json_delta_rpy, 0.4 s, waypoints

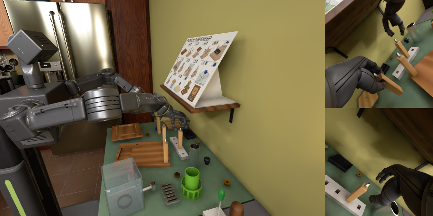R 680 -134 162, 20 -1 -98, 98 -2 20, 41, tips 12 13 104, 20 66 105, 6 66 105, -8 34 56, -18 33 50. L 609 47 149, 20 -7 -98, -92 34 -21, 16, tips 13 -25 105, 20 -53 105, 5 -54 105, -8 -36 48, -18 -35 43. Base. Camera 389 -807 549, 26 90 -36, 96 -29 -2

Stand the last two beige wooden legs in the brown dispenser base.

{"right": {"position": {"x": 6.5, "y": 21.3, "z": -7.0}, "rotation": {"roll": 0.1, "pitch": -0.3, "yaw": 0.0}, "thumb": {"thumb_x": -0.1, "thumb_y": -0.1, "thumb_z": 0.0}, "index": {"index_x": -0.1, "index_y": -0.2, "index_z": -0.2}, "middle": {"middle_x": 0.0, "middle_y": -0.3, "middle_z": -0.8}, "ring": {"ring_x": 0.0, "ring_y": -0.1, "ring_z": -0.1}, "little": {"little_x": 0.4, "little_y": 0.0, "little_z": -0.2}}, "left": {"position": {"x": -36.9, "y": 52.6, "z": -7.4}, "rotation": {"roll": -0.1, "pitch": 0.7, "yaw": -9.6}, "grip": 0.01, "thumb": {"thumb_x": 1.9, "thumb_y": -15.4, "thumb_z": -4.6}, "index": {"index_x": -1.2, "index_y": 7.7, "index_z": -2.5}, "middle": {"middle_x": 0.4, "middle_y": 5.7, "middle_z": -2.5}, "ring": {"ring_x": -0.1, "ring_y": 0.7, "ring_z": 0.5}, "little": {"little_x": 0.3, "little_y": 0.0, "little_z": 0.0}}}
